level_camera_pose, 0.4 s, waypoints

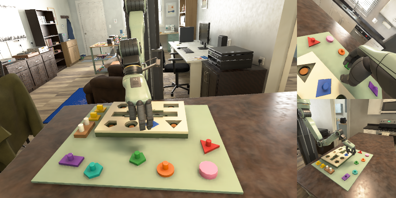R -35 326 535, 0 100 1, 14 1 -99, 36, tips 19 29 148, 31 84 150, 8 83 150, -13 49 78. Base. Camera 426, -3 41 91, 100 7 0
R491581384500600501514501401036t500500500i500500500m500500500r500500500 B500500500

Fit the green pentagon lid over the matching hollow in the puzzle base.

R485585364500600501511501401036m501500500r500500502
